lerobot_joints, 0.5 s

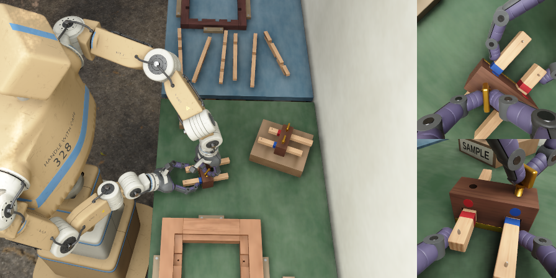R joints 14 -4 -63 77 20 -28 102, 421 113 26, 71 54 -46, 60 -80 0, 64, tips 0 -42 146, 0 39 147. L joints 95 -7 -126 52 -63 25 128, 476 112 85, 0 0 -100, -91 42 0, 1, tips 0 9 146, 0 -9 146. Torso joints 597. Base. Camera 582 -612 1495, -8 51 -85, 98 20 3
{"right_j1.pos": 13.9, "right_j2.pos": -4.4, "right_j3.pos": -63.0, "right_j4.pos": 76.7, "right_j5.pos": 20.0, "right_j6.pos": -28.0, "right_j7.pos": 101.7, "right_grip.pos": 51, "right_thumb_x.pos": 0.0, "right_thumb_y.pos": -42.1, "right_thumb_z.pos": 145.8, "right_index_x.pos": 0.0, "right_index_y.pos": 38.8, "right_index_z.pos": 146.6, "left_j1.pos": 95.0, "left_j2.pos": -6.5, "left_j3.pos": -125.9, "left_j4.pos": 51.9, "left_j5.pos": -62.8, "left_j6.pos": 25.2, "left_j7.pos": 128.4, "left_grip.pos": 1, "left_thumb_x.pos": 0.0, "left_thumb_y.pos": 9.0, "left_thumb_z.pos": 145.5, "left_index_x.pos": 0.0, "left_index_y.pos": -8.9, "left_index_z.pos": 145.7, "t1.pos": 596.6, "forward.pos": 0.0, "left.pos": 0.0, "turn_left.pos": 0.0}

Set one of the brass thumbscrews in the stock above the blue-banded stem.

{"right_j1.pos": 14.0, "right_j2.pos": -4.4, "right_j3.pos": -63.0, "right_j4.pos": 76.8, "right_j5.pos": 19.8, "right_j6.pos": -28.0, "right_j7.pos": 101.7, "right_grip.pos": 39, "right_thumb_x.pos": 0.0, "right_thumb_y.pos": -28.3, "right_thumb_z.pos": 144.2, "right_index_x.pos": 0.0, "right_index_y.pos": 17.0, "right_index_z.pos": 142.6, "left_j1.pos": 95.1, "left_j2.pos": -6.6, "left_j3.pos": -125.4, "left_j4.pos": 51.6, "left_j5.pos": -63.5, "left_j6.pos": 25.2, "left_j7.pos": 129.7, "left_grip.pos": 21, "left_thumb_x.pos": 0.0, "left_thumb_y.pos": 22.8, "left_thumb_z.pos": 145.8, "left_index_x.pos": 0.0, "left_index_y.pos": -21.6, "left_index_z.pos": 145.9, "t1.pos": 596.6, "forward.pos": 0.2, "left.pos": 0.0, "turn_left.pos": 0.0}
